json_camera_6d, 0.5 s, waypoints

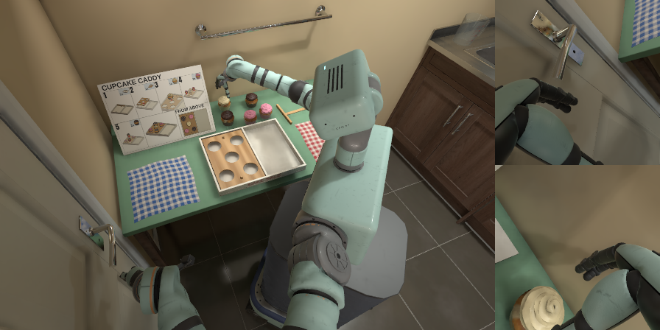R -118 -356 1314, -2 62 78, -59 -64 49, 77, tips 13 -5 104, 18 84 105, 3 84 105. L -241 292 660, -1 62 78, 91 33 -24, 81, tips 13 10 103, 18 -89 104, 3 -90 105. Base. Camera 1717, 2 -62 -78
{"right": {"position": [-0.118, -0.356, 1.314], "rotation": [-0.808, 0.454, -0.375, -0.589, -0.640, 0.494], "gripper": 0.077, "thumb": [0.013, -0.005, 0.104], "index": [0.018, 0.084, 0.105], "middle": [0.003, 0.084, 0.105]}, "left": {"position": [-0.241, 0.292, 0.660], "rotation": [0.409, -0.712, 0.570, 0.912, 0.328, -0.245], "gripper": 0.081, "thumb": [0.013, 0.010, 0.103], "index": [0.018, -0.089, 0.104], "middle": [0.003, -0.090, 0.105]}, "base": [0.000, 0.000, 0.000]}

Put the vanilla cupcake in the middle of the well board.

{"right": {"position": [-0.119, -0.319, 1.362], "rotation": [-0.802, 0.462, -0.380, -0.598, -0.632, 0.493], "gripper": 0.062, "thumb": [0.013, 0.003, 0.104], "index": [0.018, 0.077, 0.106], "middle": [0.003, 0.079, 0.106]}, "left": {"position": [-0.241, 0.292, 0.660], "rotation": [0.409, -0.712, 0.570, 0.912, 0.329, -0.244], "gripper": 0.081, "thumb": [0.013, 0.010, 0.103], "index": [0.018, -0.089, 0.104], "middle": [0.003, -0.090, 0.105]}, "base": [0.000, 0.000, 0.001]}
